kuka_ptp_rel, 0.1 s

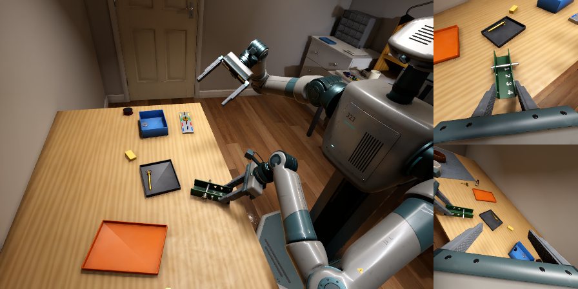R joints -5 65 46 144 -101 78 -5, 477 -416 1086, 84 25 -49, 47 -77 42, 128. L joints 64 12 -81 124 -146 92 66, 518 -113 827, 50 -35 -80, -57 -82 0, 50. Torso joints 619. Camera 815 354 1520, -35 -68 -64, -92 37 10

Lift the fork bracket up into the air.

R: PTP_REL {A1 -0.04, A2 -0.18, A3 -0.10, A4 0.02, A5 0.30, A6 -0.17, A7 -0.39}
L: PTP_REL {A1 0.35, A2 -0.16, A3 0.45, A4 0.16, A5 0.57, A6 0.34, A7 0.08}
L: GRIP(39.7)
